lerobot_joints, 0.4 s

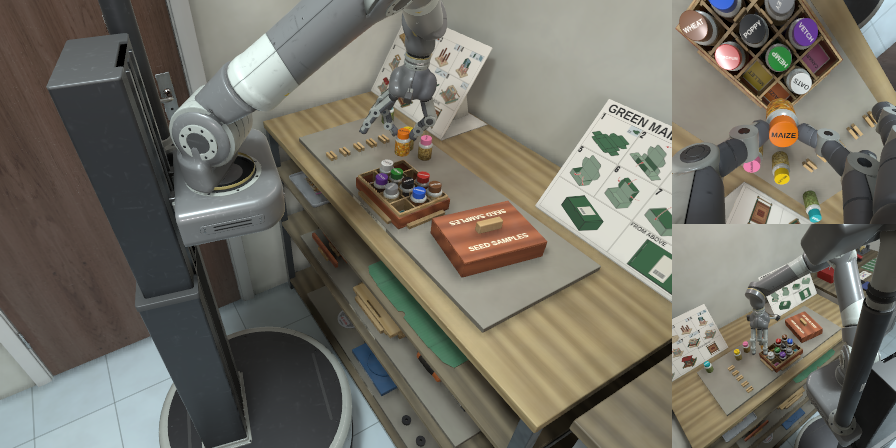R joints 27 48 65 107 -63 70 -110, 525 200 1018, -8 7 -99, -83 55 10, 26, tips 0 -26 175, 30 99 174, 0 23 177, -30 98 175. Torso joints 836. Base. Camera 81 -791 1633, 19 73 -65, 96 -27 -3
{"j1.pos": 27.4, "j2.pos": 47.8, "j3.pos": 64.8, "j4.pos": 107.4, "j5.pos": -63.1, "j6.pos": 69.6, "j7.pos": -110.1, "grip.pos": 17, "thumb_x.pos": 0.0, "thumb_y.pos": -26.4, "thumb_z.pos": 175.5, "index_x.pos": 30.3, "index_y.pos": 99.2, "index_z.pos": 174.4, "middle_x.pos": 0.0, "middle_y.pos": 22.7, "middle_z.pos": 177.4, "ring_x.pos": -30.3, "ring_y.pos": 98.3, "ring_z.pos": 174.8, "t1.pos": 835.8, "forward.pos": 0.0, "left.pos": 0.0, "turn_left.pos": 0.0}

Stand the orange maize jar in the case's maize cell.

{"j1.pos": 27.3, "j2.pos": 48.2, "j3.pos": 64.4, "j4.pos": 107.6, "j5.pos": -63.3, "j6.pos": 69.6, "j7.pos": -110.9, "grip.pos": 7, "thumb_x.pos": 0.0, "thumb_y.pos": -15.4, "thumb_z.pos": 172.4, "index_x.pos": 30.3, "index_y.pos": 95.5, "index_z.pos": 176.2, "middle_x.pos": 0.0, "middle_y.pos": 7.1, "middle_z.pos": 172.1, "ring_x.pos": -30.3, "ring_y.pos": 95.0, "ring_z.pos": 176.2, "t1.pos": 835.8, "forward.pos": 0.0, "left.pos": 0.0, "turn_left.pos": 0.0}
